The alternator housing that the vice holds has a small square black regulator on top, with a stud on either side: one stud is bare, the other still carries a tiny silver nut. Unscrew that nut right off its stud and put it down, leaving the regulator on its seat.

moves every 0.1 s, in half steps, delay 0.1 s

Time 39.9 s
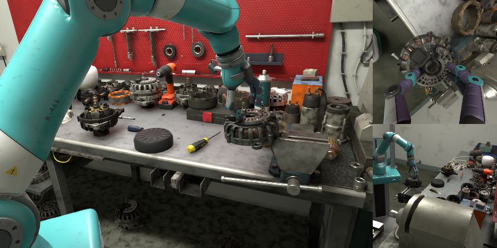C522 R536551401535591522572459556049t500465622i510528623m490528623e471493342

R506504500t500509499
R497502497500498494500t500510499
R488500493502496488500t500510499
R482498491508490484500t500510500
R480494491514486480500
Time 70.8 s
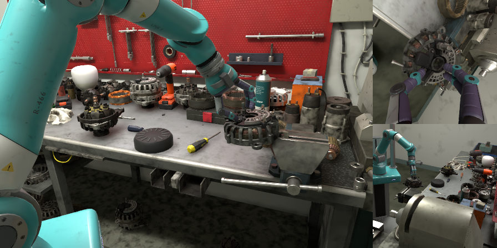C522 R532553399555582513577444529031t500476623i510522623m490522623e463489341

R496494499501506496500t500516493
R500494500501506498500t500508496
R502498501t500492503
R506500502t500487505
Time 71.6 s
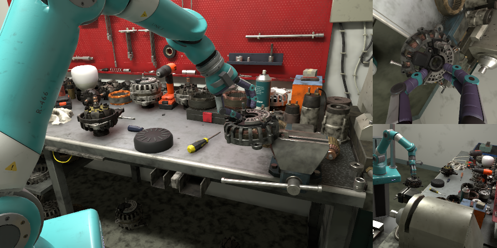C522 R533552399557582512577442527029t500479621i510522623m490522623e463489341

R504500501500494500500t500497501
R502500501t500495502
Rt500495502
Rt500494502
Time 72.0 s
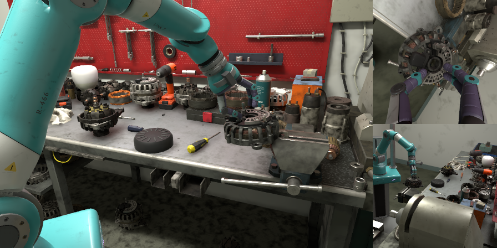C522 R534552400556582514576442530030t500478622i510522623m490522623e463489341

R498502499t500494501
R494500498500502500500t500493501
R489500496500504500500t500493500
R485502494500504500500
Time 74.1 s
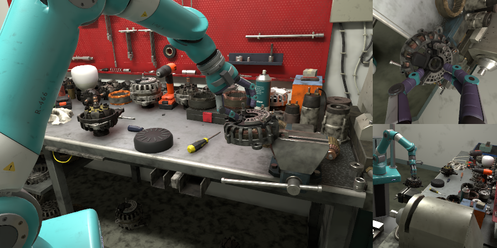C522 R533551400556582513577443528034t500473623i510522623m490522623e463490342

R510504502501496498500t500517496
R509504505499476497500t500520496
R508504507496454499500t500521495
R507504509496444500500t500522494
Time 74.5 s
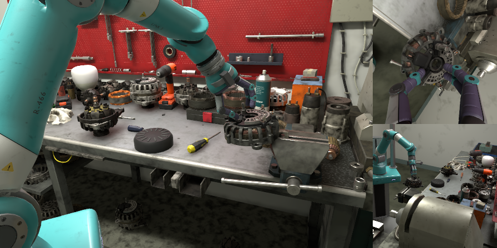C522 R532552400554582518574444538031t500476623i510522623m490522623e463488339

R508502512498442499500t500521493
R510502512498444499500t500520492
R508502514496444499500
R507502515496442499500t500519491
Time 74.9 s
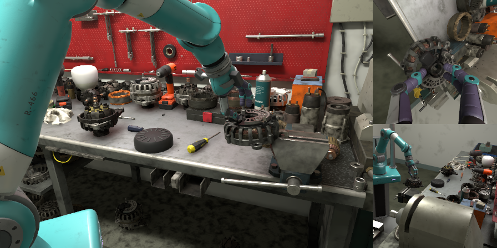C522 R531552401538585537549448569030t500477622i510522623m490522623e465487335

R505502515498442499500
R503502514498442499500
R501500515498442499500
R499500515498442499500t500519494
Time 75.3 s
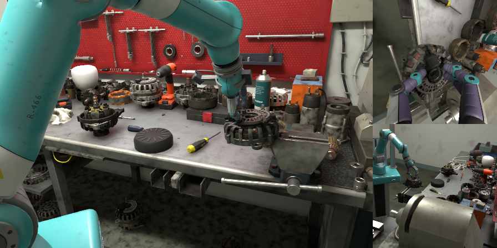C522 R530553401522587545521451584030t500477621i510522623m490522623e470489335

R497500514500442500500t500519495
R497500514500442500500t500519496
R495502513497446501500t500520496
R497502508500466500500t500521496
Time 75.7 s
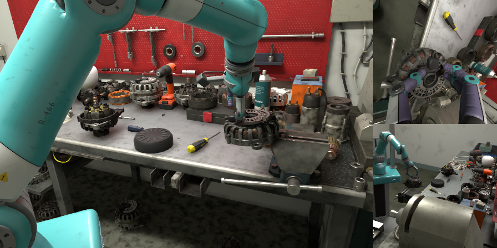C522 R529552401501588547485453587031t500476622i510522623m490522623e477494337

R500502504t500521495
R500500500504502500500t500519494
R501496498504516500500t500516493
R501494496505554498500t500511493
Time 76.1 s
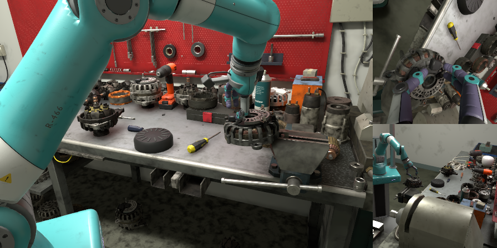C522 R529552400499588548481453586018t500490620i510522623m490522623e476493336

R502496494508588496500t500495500
R500496494510594497500t500486504
R500498496508590496500t500486505
R501500498508588496500
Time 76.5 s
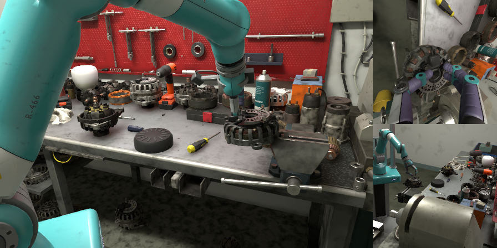C522 R530552399528585544530449580023t500484620i510522623m490522623e464486333

R500498500508588496500t500495501
R499498502508590496500
R501500503510596497500
R503500503510604495500
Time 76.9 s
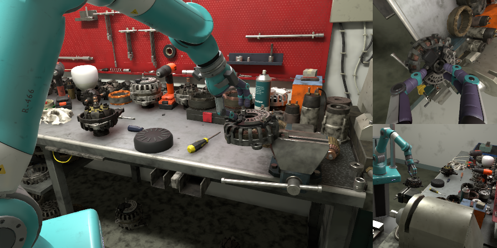C522 R530551399552583521571444543030t500477622i510522623m490522623e461487338

R504500501508608495500
R504504501508602495500
R502504501506564496500
R499502497503524499500
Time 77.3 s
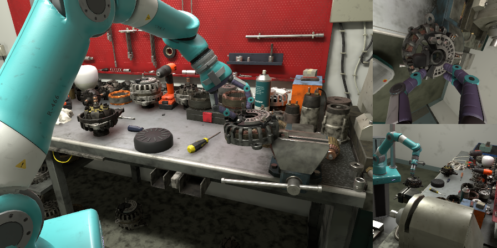C522 R531552398557580483577441478030t500477622i510522623m490522623e465497352

Rt500499501
hold
hold
R505500498
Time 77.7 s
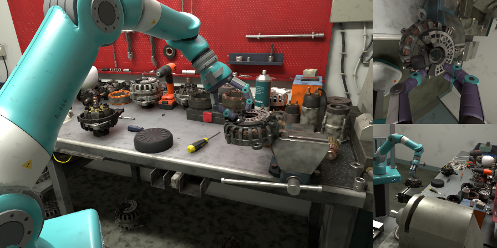C522 R531552398557580482577441476031t500477623i510522623m490522623e465497352

R510502497498500499500
R511502498
R510500497
R512498496t500501499
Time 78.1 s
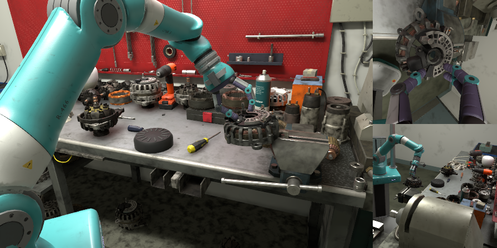C522 R532552397557580481577440477032t500476623i510522623m490522623e466498353

R514500497500494500500t500502499
R512502502497468501500t500504498
R511504506496442500500t500508498
R508504507496430500500t500511498
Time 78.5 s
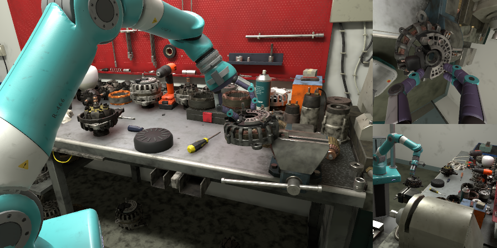C522 R533552398559581497581441501034t500473622i510522623m490522623e465494348

R507504509493426502500t500515498
R507504509493426502500t500517498
R507504511493424502500t500520497
R506504513496424500500t500521496
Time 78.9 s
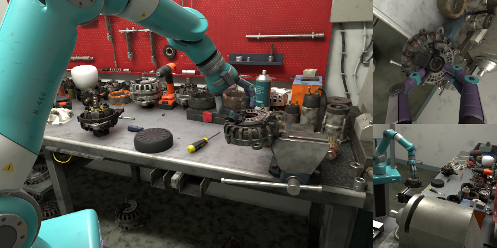C522 R532552400552583520572444542032t500476623i510522623m490522623e463488339

R506504513496426500500t500521495
R505504515496426500500t500521494
R505504515496426500500t500520492
R503504516496426499500t500519491
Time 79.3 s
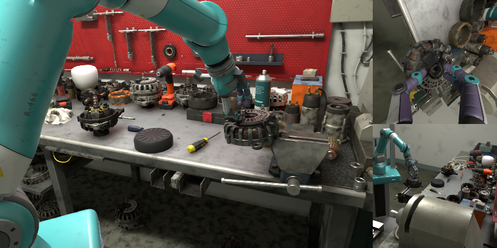C522 R531552400533585540541449576030t500478623i510522623m490522623e466488335

R499502519496424499500t500518490
R498502518497424501500t500516490
R494502515497424501500
R493500514497424501500t500517493
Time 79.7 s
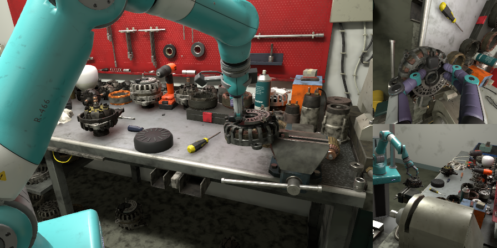C522 R529553401507588547495453588030t500477620i510522623m490522623e474492336

R491500512497430501500t500518495
R496502499499458502500t500497504
R504498484t500488507
R504496482500504500500t500486506
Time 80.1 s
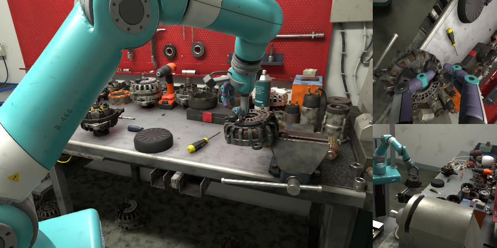C522 R528552402490588546467453582020t500487619i510522623m490522623e480497338

R503496486501518498500t500490503
R504494489505552498500
R503494491508586496500t500497501
R500496494508598496500
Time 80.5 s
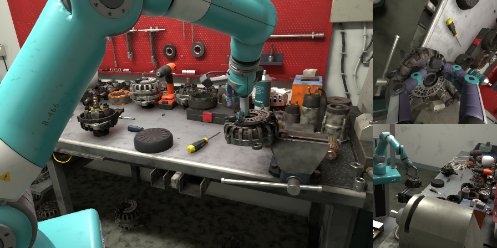C522 R530552399514587548506451587030t500478622i510522623m490522623e472490334

R500500500508594496500
R501500503508588496500
R499500502508586496500
R497500501508586496500
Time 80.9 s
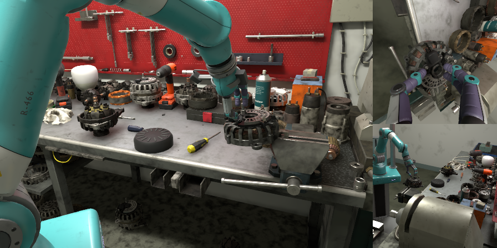C522 R530552399544584533556446563030t500477622i510522623m490522623e462486333

R499498502510592497500
R502498501510600495500
R504502500510606495500
R506504500508604495500
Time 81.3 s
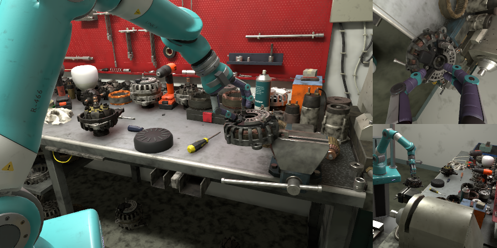C522 R530552398558581504580442513030t500477622i510522623m490522623e462490343

R504502500506568496500
hold
R500500496500504500500
hold
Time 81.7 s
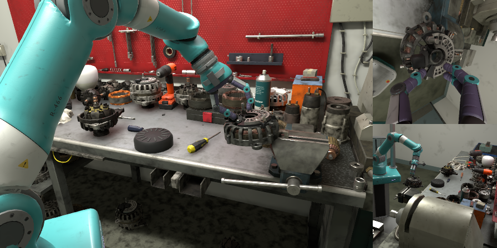C522 R531552398558580488579440487030t500477622i510522623m490522623e464494350

R501502503500500500500
R500500500
hold
R503500499501508498500
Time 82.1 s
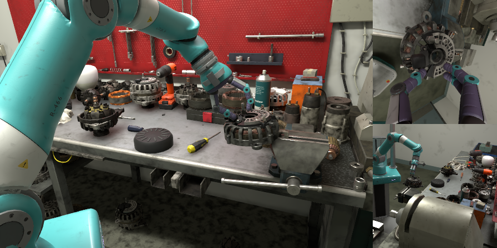C522 R531552398558580488579440487030t500477622i510522623m490522623e464494350

R507502498501518498500
R511502500501514498500
R511500500
R510500495
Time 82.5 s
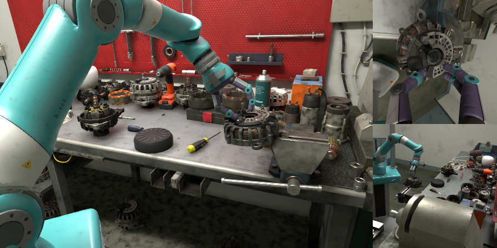C522 R532552398558580483577440480031t500476623i510522623m490522623e465497352

R514502497500496500500
R513502499497474501500t500503499
R512504502495448502500t500506499
R509504505493434502500t500510498
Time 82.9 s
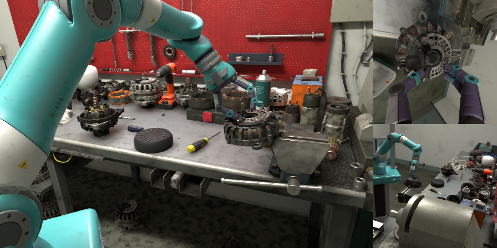C522 R533552398559580494580441496034t500473622i510522623m490522623e464494348

R509504505493432502500t500513497
R508504507493432502500t500516497
R507504509494430500500t500518496
R507504511496430500500t500520496
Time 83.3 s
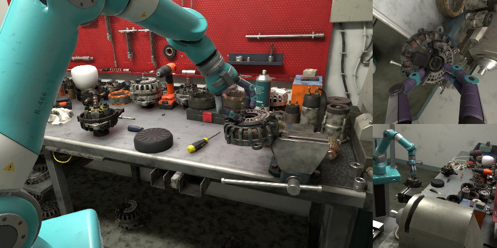C522 R532552400554582518573443539032t500475622i510522623m490522623e463489340

R506504513496430500500t500521495
R506502513494430500500t500521495
R505504515494430500500t500521494
R505504515496430500500
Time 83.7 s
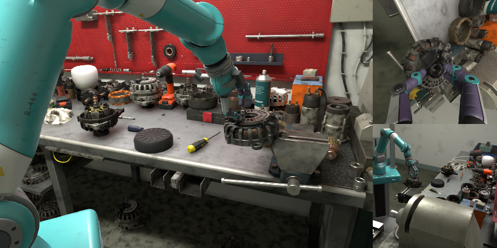C522 R531552401534585539541449576030t500478623i510522623m490522623e465488335

R503504516498430499500t500520493
R500504517498430499500t500519492
R498504518497430501500t500518491
R496504518497430501500t500517491
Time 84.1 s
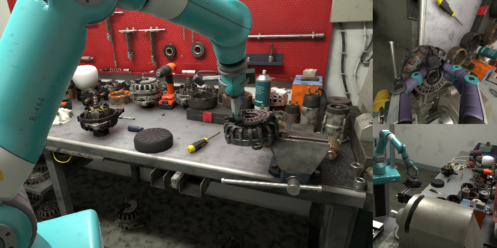C522 R530552401512587547505452588030t500477622i510522623m490522623e472491335

R494502517497434501500t500517491
R494502515500456500500t500517493
Rt500517494
Rt500518496
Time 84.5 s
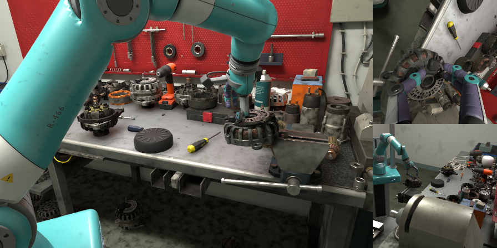C522 R529553401497589546477454586031t500476620i510522623m490522623e477495337

R499500515t500519498
Rt500520499
R502502507t500521499
R501504503t500521497
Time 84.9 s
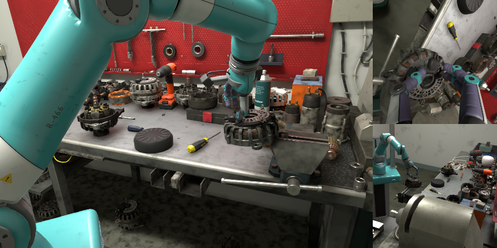C522 R529552401497589546477454586029t500478624i510522623m490522623e477495337

R500502500503504499500t500519495
R500498500504514500500t500514493
R500494500507546498500t500507491
R499496497508582496500t500496495
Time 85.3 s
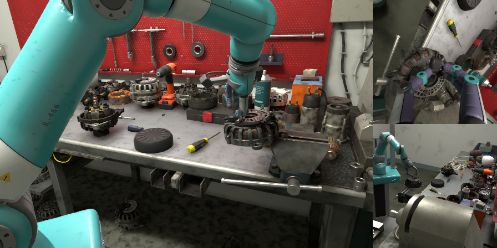C522 R529552400510587548498452588016t500492618i510522623m490522623e473491335

R498496493510594495500t500487502
R500498496510592495500t500488505
R501500498508586496500t500491504
R500500500508584496500
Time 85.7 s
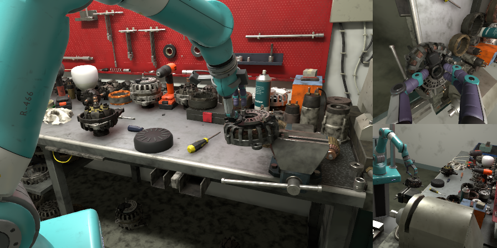C522 R530552399542584535551446568029t500478622i510522623m490522623e463486333

R499500502510584497500
R501500503510592495500
R502500501510602495500
R504500501511606493500
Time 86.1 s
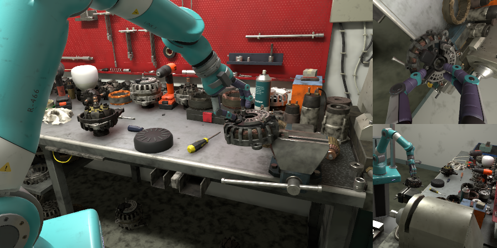C522 R530552398558581509578442523030t500477622i510522623m490522623e461489341

R504502501511604493500
R506504500506570496500
R508504496503528499500
R508502495500506500500
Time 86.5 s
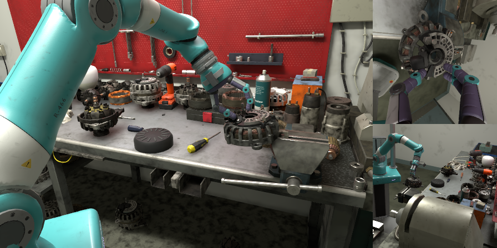C522 R531552398558580483577439479030t500477622i510522623m490522623e465497352

R510502495
R511500498
R512500496500498500500t500500501
R513502500498476499500t500502501
